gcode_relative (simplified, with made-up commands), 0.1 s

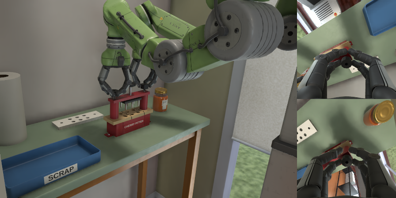R 478 -20 975, 0 0 -100, -49 -87 0, 13, tips 18 -16 145, 18 13 145, -18 21 147, -18 -20 147. L 448 142 974, 0 0 -100, 48 87 0, 0, tips 18 11 143, 18 -5 141, -18 -20 146, -18 21 146. Base. Camera -201 660 1246, 65 -68 -33, -71 -70 6

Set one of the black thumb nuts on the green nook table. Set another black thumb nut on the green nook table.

T1 G91 G1 X0.0 Y0.0 Z0.0 A0.0 B0.0 C0.0 S0.0
T1 M100 (thumb) 0.0 8.7 -3.6
T1 M100 (index) 0.0 -11.8 -5.5
T1 M100 (middle) 0.0 -11.5 -6.1
T1 M100 (ring) 0.0 12.0 -6.1
T2 G91 G1 X0.0 Y0.0 Z0.0 A0.0 B0.0 C0.0 S15.8
T2 M100 (thumb) 0.0 -4.8 -1.2
T2 M100 (index) 0.0 6.3 -1.9
T2 M100 (middle) 0.0 6.1 -2.4
T2 M100 (ring) 0.0 -6.6 -2.4
